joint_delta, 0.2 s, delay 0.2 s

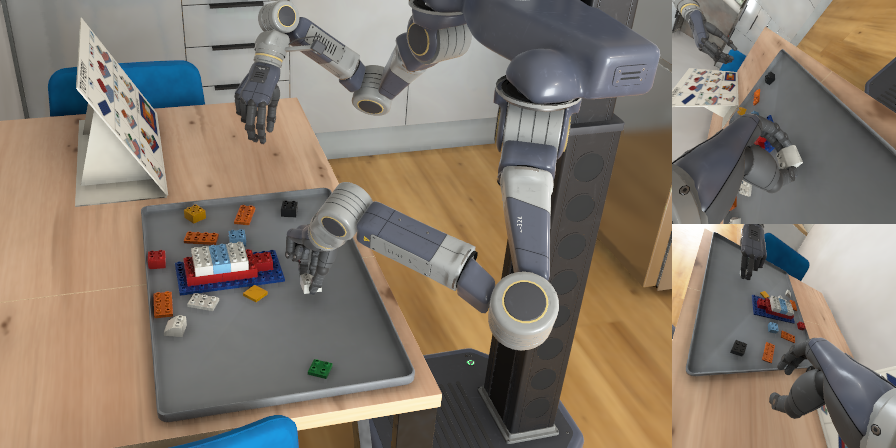R joints 70 50 -51 104 77 -101 -39, 421 -289 142, 0 0 -100, 57 82 0, 36, tips 15 21 124, 23 73 126, 6 72 126, -10 40 66, -21 39 60. L joints 62 56 -90 108 78 -67 -53, 410 115 48, 20 0 -98, 0 100 1, 26, tips 15 -26 124, 24 -67 125, 6 -66 126, -10 -42 57, -22 -41 52. Torso joints 499. Base. Camera 663 1242 907, -21 -81 -54, -97 24 2

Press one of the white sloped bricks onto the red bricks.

R501498499501500500499499t500500500i500500500m500500500r500500500l500500500 L276535581375487527568485t502476493i499510497m499512495r500499499l500499499
